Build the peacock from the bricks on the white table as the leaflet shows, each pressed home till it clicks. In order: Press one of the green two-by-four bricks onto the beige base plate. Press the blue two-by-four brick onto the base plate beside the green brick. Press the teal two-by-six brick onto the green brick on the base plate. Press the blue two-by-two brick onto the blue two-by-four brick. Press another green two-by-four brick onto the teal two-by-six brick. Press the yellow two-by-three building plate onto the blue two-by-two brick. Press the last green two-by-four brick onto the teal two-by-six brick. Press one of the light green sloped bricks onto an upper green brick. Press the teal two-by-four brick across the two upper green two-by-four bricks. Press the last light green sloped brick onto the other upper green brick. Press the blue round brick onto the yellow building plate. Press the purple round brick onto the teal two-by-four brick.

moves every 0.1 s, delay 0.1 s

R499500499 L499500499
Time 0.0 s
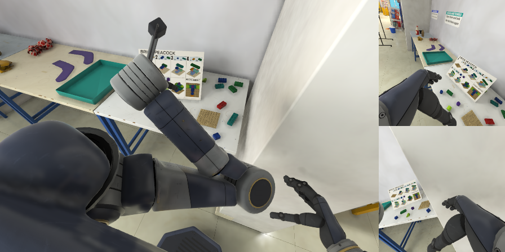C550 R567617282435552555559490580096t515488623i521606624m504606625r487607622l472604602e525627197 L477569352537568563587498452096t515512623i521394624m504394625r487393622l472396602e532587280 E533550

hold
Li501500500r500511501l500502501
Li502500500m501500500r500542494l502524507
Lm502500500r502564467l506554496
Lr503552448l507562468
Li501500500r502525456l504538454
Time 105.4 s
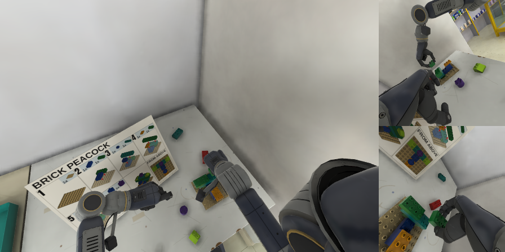C551 R527652318529594517449500586026t515526624i523567625m507567625r490543556l478542550e569624226 L474658288532594512412534466029t516484607i516423607m506456574r490460566l479461559e458629205 E485550

R500513500
R500508499
R500504499
hold
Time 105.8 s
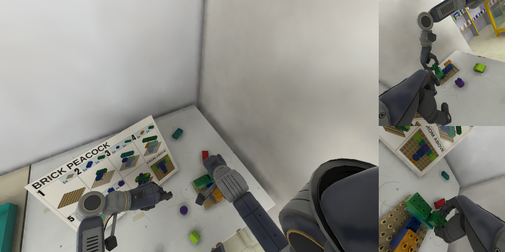C551 R528658317529594517449501586026t515526624i523567625m507567625r490543556l478542550e570623224 L475658287532594512412534466029t516484607i516423607m506456574r490460566l479461559e458629205 E485550

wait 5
R500500500
hold
hold
R497501497500501500500
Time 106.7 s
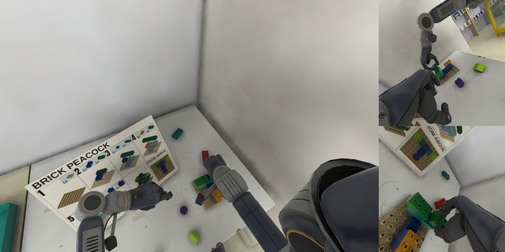C551 R527658318529594517449501586026t515526624i523567625m507567625r490543556l478542550e570623224 L475658287532594512412534466029t516484607i516423607m506456574r490460566l479461559e458629205 E485550

R494502495500502500500
R495502495
R498502497
R499503499
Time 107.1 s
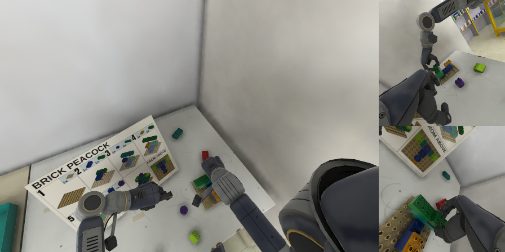C551 R526659316529594516451501587026t515526624i523567625m507567625r490543556l478542550e570623224 L475658287532594512412534466029t516484607i516423607m506456574r490460566l479461559e458629205 E485550

R500503500
R500502499
R500502499
hold
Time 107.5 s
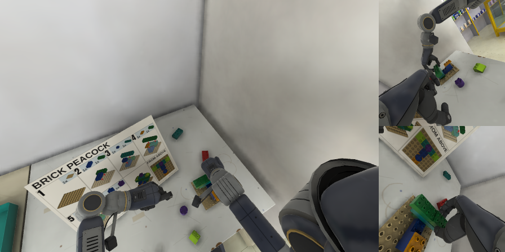C551 R526660316529594516451500587026t515526624i523567625m507567625r490543556l478542550e570622224 L475658287532594512412534466029t516484607i516423607m506456574r490460566l479461559e458629205 E485550

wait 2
R500503499t502529490i499486496m499485494
R500506499
R500508499t503530489
R501510499i499486496
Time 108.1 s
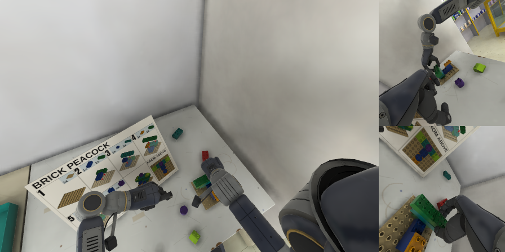C551 R525661316529594517451500587025t514526624i523566625m506566625r490543556l478542550e570622224 L475658288532594512412534466029t516484607i516423607m506456574r490460566l479461559e458629205 E485550

R501511499
R500511499
hold
R501510499
